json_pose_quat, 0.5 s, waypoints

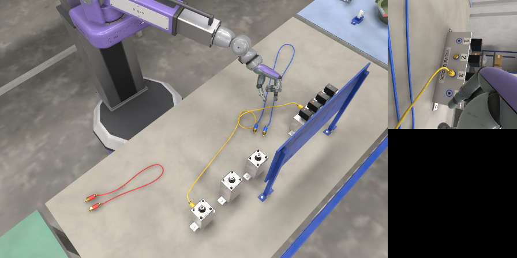R 764 265 89, 59 -44 -68, 60 80 -1, 10, tips 15 28 121, 15 68 123, 6 36 86, -8 31 78, -18 32 70. Base. Camera 1171 -386 1053, -43 30 -85, 63 78 -4
{"arm": {"position": [0.764, 0.265, 0.089], "rotation": [0.380, 0.286, 0.870, -0.130], "gripper": 0.010, "thumb": [0.015, 0.028, 0.121], "index": [0.015, 0.068, 0.123], "middle": [0.006, 0.036, 0.086], "ring": [-0.008, 0.031, 0.078], "little": [-0.018, 0.032, 0.070]}, "base": [0.000, 0.000, 0.000]}

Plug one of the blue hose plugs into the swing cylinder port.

{"arm": {"position": [0.765, 0.211, 0.061], "rotation": [0.347, 0.440, 0.803, -0.203], "thumb": [0.016, 0.028, 0.122], "index": [0.015, 0.069, 0.123], "middle": [0.006, 0.036, 0.087], "ring": [-0.008, 0.031, 0.077], "little": [-0.018, 0.033, 0.071]}}
